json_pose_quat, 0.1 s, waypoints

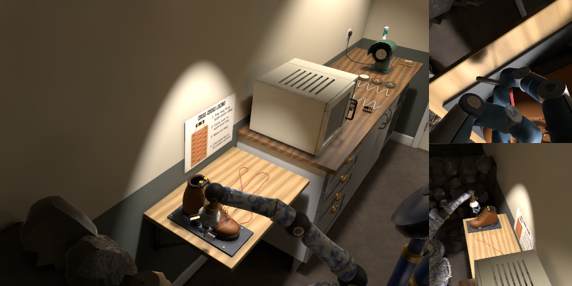R 637 157 899, 19 -12 -97, 36 -92 18, 14, tips 0 28 99, 14 0 147, -3 3 144. Base. Camera 121 1125 2038, 38 -75 -54, -87 -48 5
{"arm": {"position": [0.637, 0.157, 0.899], "rotation": [0.078, 0.975, 0.190, 0.082], "gripper": 0.014, "thumb": [0.000, 0.028, 0.099], "index": [0.014, 0.000, 0.147], "middle": [-0.003, 0.003, 0.144]}, "base": [0.000, 0.000, 0.000]}

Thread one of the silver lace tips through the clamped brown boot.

{"arm": {"position": [0.635, 0.153, 0.901], "rotation": [0.071, 0.944, 0.316, 0.064], "gripper": 0.000, "thumb": [0.000, 0.028, 0.098], "index": [0.005, -0.002, 0.143], "middle": [0.006, 0.002, 0.140]}}
